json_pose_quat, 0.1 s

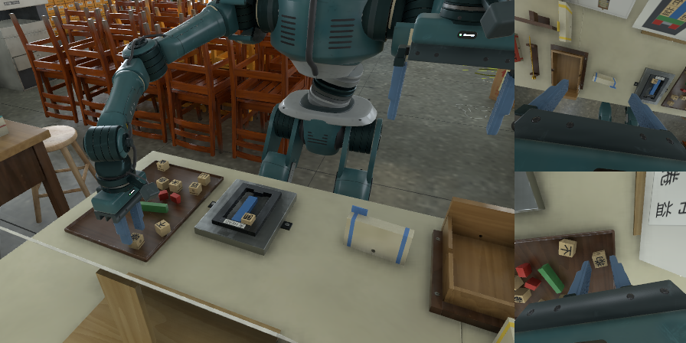R 588 -230 44, 0 0 -100, 99 13 0, 35. L 482 282 347, 0 0 -100, 0 -100 0, 110. Base. Camera 967 240 538, -76 -36 -54, -42 91 -2
{"right": {"position": [0.588, -0.230, 0.044], "rotation": [0.001, -0.658, -0.753, 0.001], "gripper": 0.035}, "left": {"position": [0.482, 0.282, 0.347], "rotation": [0.000, 1.000, 0.000, 0.000], "gripper": 0.110}, "base": [0.000, 0.000, 0.000]}

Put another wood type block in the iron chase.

{"right": {"position": [0.588, -0.231, 0.035]}}
